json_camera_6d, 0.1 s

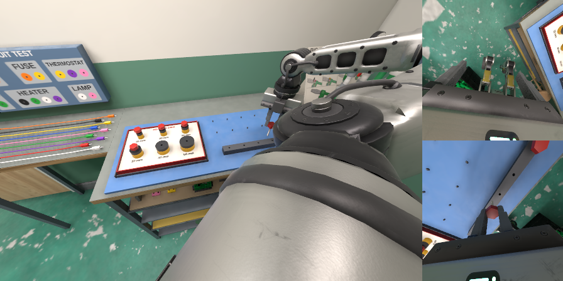R 227 -61 524, 1 69 72, 85 37 -37, 24. L -338 109 114, 0 70 72, 60 -58 56, 110. Base. Head -53 46. Camera 1215, 0 -70 -72
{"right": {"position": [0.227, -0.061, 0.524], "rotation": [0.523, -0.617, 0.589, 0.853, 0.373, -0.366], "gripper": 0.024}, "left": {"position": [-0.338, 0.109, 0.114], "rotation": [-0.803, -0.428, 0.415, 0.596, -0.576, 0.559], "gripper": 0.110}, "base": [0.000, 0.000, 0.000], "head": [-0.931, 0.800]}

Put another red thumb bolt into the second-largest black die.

{"right": {"position": [0.174, -0.059, 0.518], "rotation": [0.391, -0.658, 0.643, 0.920, 0.279, -0.274], "gripper": 0.001}, "left": {"position": [-0.338, 0.109, 0.114], "rotation": [-0.803, -0.428, 0.415, 0.596, -0.576, 0.559], "gripper": 0.110}, "base": [0.000, 0.000, 0.000], "head": [-0.929, 0.800]}
